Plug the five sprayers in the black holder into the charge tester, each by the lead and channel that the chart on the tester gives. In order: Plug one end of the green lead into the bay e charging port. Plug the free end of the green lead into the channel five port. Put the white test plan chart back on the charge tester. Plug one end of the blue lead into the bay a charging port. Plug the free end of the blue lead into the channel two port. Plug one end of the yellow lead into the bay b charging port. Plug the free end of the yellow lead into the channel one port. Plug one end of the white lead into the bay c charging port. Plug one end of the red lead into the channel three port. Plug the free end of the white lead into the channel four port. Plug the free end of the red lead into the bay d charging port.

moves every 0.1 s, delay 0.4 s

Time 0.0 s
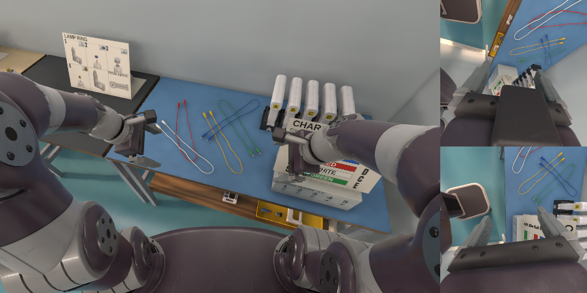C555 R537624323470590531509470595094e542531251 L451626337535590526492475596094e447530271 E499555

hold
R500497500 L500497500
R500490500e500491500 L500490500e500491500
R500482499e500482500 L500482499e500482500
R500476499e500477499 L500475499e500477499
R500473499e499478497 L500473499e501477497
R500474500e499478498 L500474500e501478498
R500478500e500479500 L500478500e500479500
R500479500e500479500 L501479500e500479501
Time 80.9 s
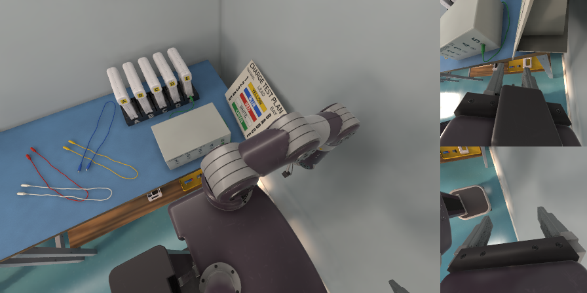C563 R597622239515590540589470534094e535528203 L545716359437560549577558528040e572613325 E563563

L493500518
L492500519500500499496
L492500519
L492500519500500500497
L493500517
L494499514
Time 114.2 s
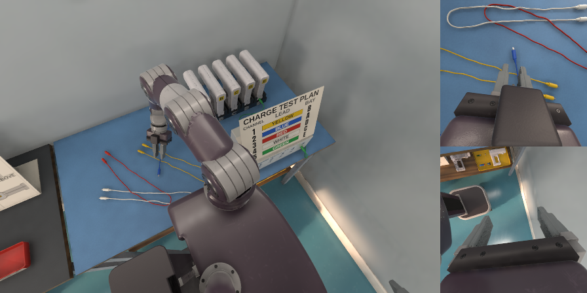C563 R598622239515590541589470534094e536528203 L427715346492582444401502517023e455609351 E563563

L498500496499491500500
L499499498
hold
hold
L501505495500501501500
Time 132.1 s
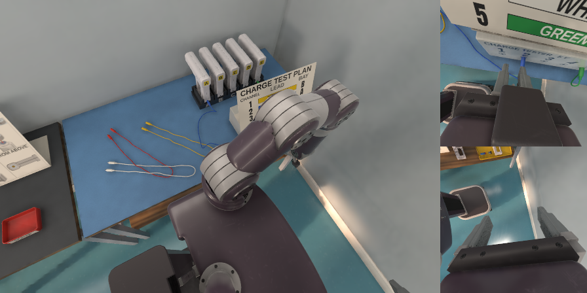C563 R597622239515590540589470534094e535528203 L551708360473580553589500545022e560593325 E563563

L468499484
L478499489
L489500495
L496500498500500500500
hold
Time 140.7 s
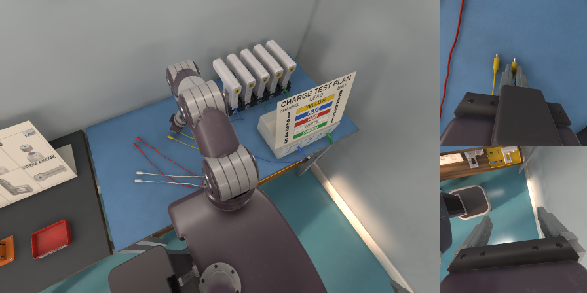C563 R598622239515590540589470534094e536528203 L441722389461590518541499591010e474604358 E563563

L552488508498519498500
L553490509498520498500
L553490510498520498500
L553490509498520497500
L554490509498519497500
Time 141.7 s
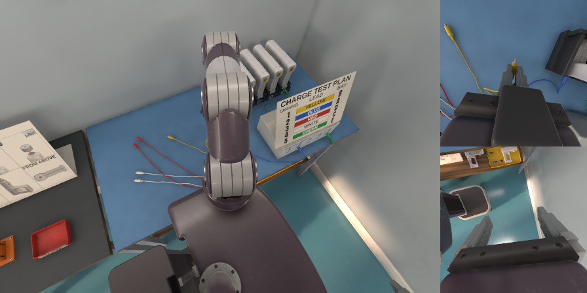C563 R598622239515590540589470534094e535528203 L489706398481594530585500553010e502586360 E563563

L551504524503501495500
L544511522503501494500
L535519518503500494500
L526519513502500494500
L518515509502500495500
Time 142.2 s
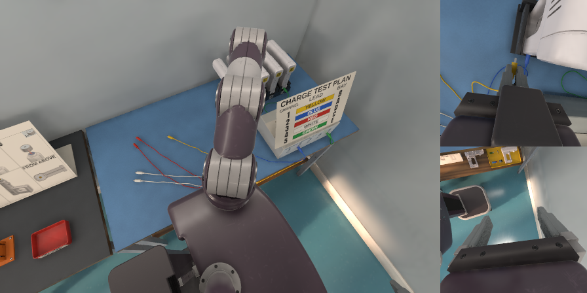C563 R597622239515590540589470534094e535528202 L517706409490594533589493546010e518588363 E563563

L510507505
L504502502
hold
hold
hold
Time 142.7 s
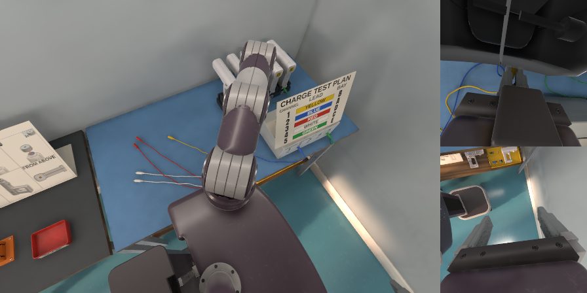C563 R597622239515590540589470534094e535528202 L529715416498593536588485545010e523598365 E563563

hold
L499498498
hold
L499498499
L499499499
hold
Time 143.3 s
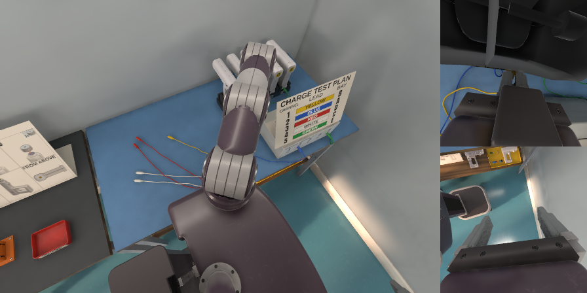C563 R597622239515590540589470534094e535528202 L529715416498593536588485545010e523599365 E563563

hold
L501499499
L505501502502500501500
L509504505503500502500
L512505507504500502500
L513505509505499502500
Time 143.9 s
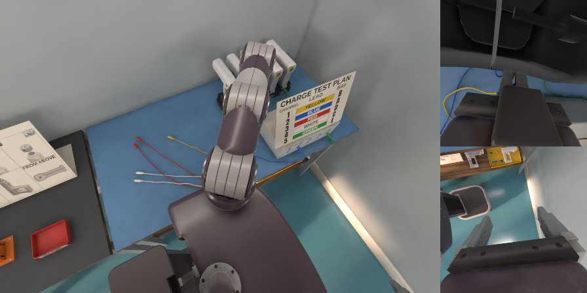C563 R597622239515590540589470534094e535528203 L529715416498593536588485545010e523599365 E563563

L513506509505499502500
L512505508504499502500
L508503507503500501500
L503500506
L500500505501500500500
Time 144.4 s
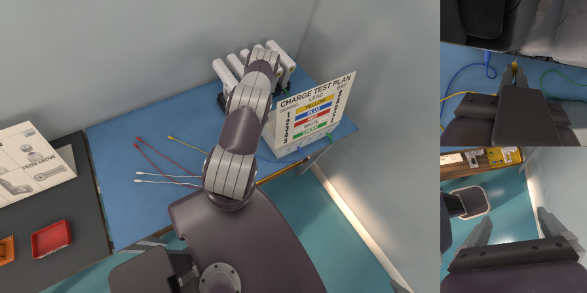C563 R597622239515590540589470534094e535528203 L534718420494591541588485545010e528605364 E563563

L498499504
L498499503
L498498503
hold
hold
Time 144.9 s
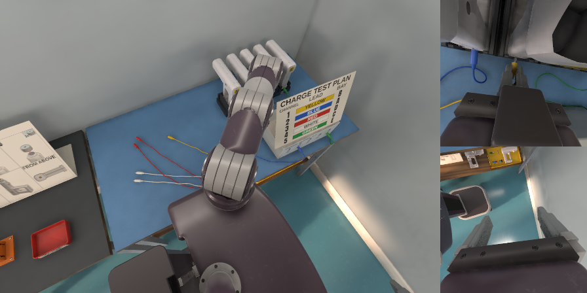C563 R597622239515590540589470534094e535528203 L536720423493589544588485545010e530608364 E563563

L499498501
hold
hold
L498498502
L497498504
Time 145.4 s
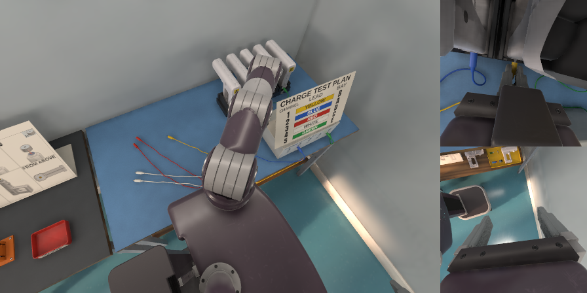C563 R597622239515590540589470534094e535528203 L536720424493589544588485545010e529608364 E563563

L497498505
L496499506
L496499507
L496499506
hold
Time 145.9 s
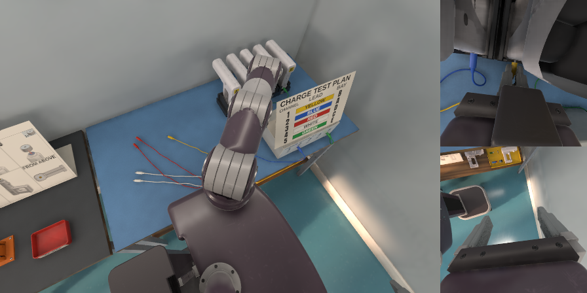C563 R597622239515590540589470534094e535528203 L536720425493590544588485545010e529609365 E563563

hold
hold
L498498502
L499499500
L500499499
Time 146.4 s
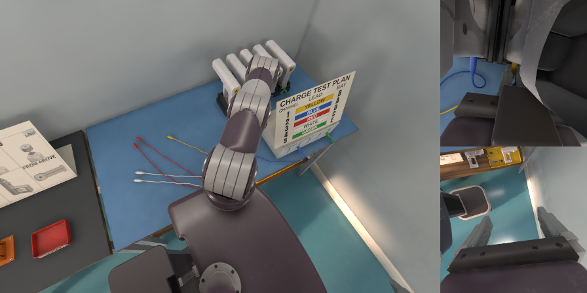C563 R597622239515590541589470534094e535528203 L535720426493590544588484545010e528609366 E563563

L500499498
L500498497
hold
hold
hold
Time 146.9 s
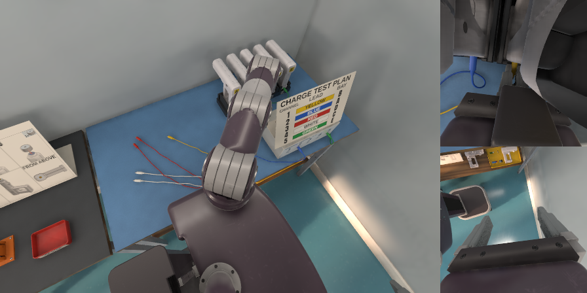C563 R597622239515590540589470534094e535528203 L535720425493589545588484545010e529609365 E563563

hold
hold
L500499499500500500515
L500499499500500500506
hold
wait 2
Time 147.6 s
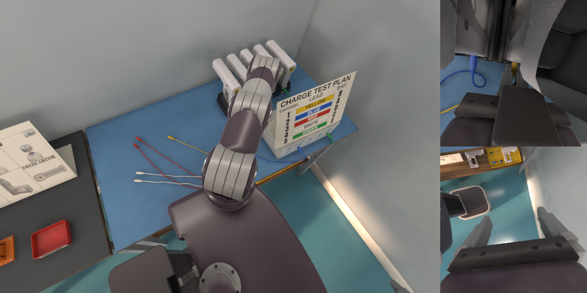C563 R597622239515590540589470534094e535528202 L536720425493589545588485545010e529609364 E563563

hold
L500491495499501499500
L500483491496501498500
L496477488494500501500
L489474484492500504500
L478474478491501507500
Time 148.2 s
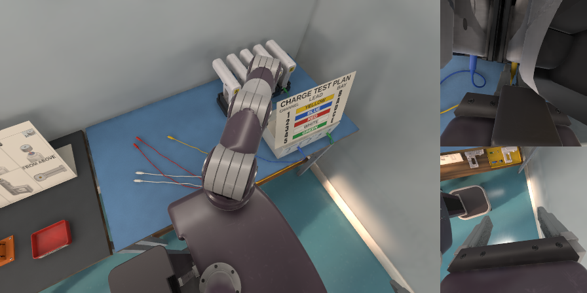C563 R597622239515590540589470534094e535528202 L536718424494590543588484545016e529607364 E563563

L467476474492501508500
L458484472495500506500
L452493472
L451498473
L451500473500499501504
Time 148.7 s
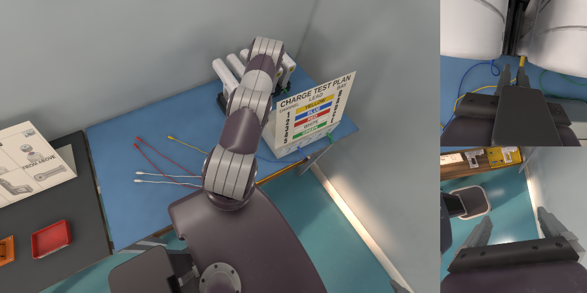C563 R597622239515590540589470534094e535528203 L528706416487594533589496545016e526592364 E563563

L451501474500497502500
L451501474501496502500
L450503476502494502500
L449505478503491503500
L449507480504489504500
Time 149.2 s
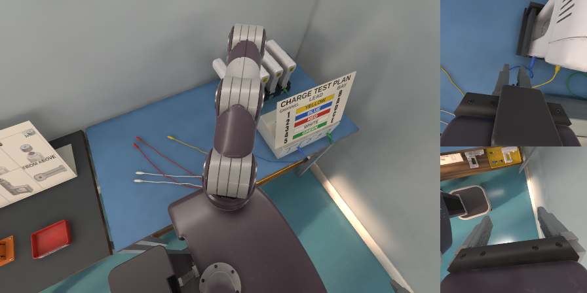C563 R597622239515590540589470534094e535528203 L503705403484594531588500547020e511585363 E563563

L448507481505487505505
L448508480505485506500
L448508480506485506500
L448509481506485507500
L448508482505485507500
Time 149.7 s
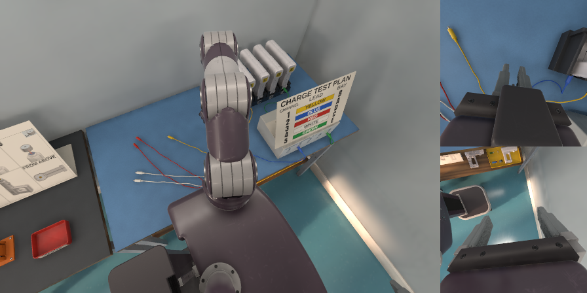C563 R598622239515590540589470534094e535528203 L476709393474591533580501560024e494588360 E563563

L451508482505485506500
L455507483505487505500
L465505486504490504500
L476503490502493503500
L488501495501496503500
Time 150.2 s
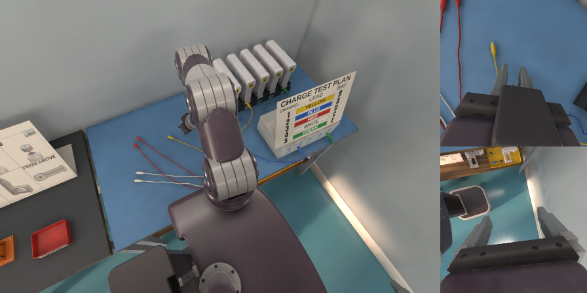C563 R598622239515590541589470534094e536528203 L449714383457584532561501579025e478596356 E563563

hold
hold
hold
L500499499
L499501499501499501500
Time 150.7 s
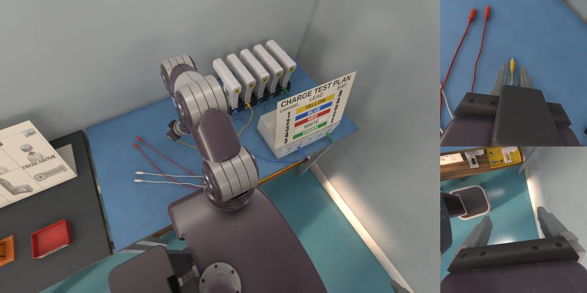C563 R598622239515590540589470534094e536528203 L438716379450581531552500586025e472600354 E563563

L498504500502497503500
L497508502503496505500
L497510502503496507500
L496511502504495508500
L496511502504495508500
L496512502504495507500
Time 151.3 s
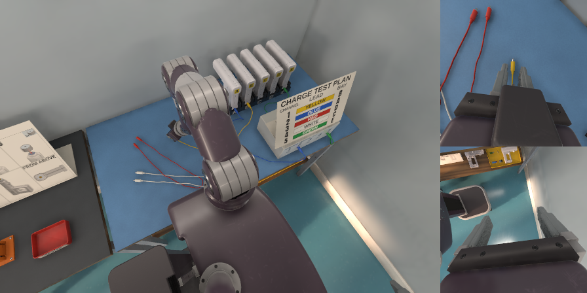C563 R598622239515590541589470534094e536528203 L438717379447579530549500587025e473604355 E563563

L496513502503496506500
L497513501502497505500
L499511500
L500509500
L500506499
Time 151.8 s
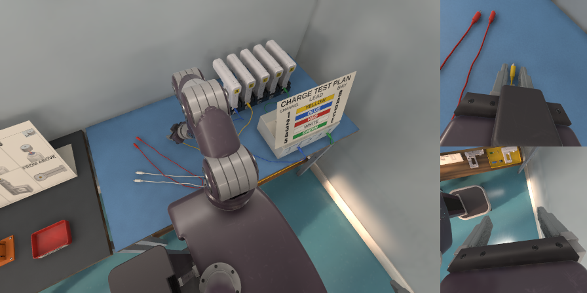C563 R598622239515590541589470534094e536528203 L435724381434569530541500591025e477616356 E563563

L500503499
hold
hold
hold
L501500499
